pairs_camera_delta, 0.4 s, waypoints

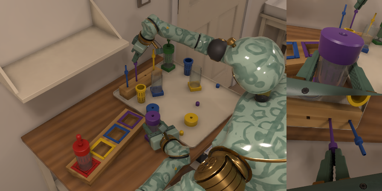R -36 -168 1461, -35 57 74, -42 61 -67, 6. L 36 115 1285, -44 -47 77, 89 -33 31, 54. Base. Camera 1017, -4 -75 -66

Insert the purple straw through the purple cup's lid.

R: position x=+5 y=-25 z=-29 grip=-6 | L: position x=+0 y=+0 z=+0 rotation rx=+0.0 ry=+0.1 rz=-0.1 grip=-10 | base forward=+0 left=+0 turn_left=+0.0
